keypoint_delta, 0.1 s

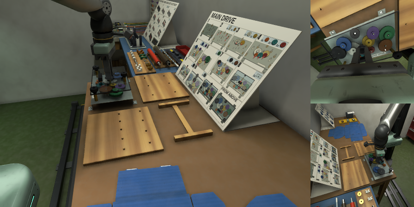R -176 282 667, 0 100 0, -2 0 -100, 13. Base. Camera 362, -1 53 85, 100 2 0

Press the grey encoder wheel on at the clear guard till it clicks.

R500498500500500515500500485 B500500500
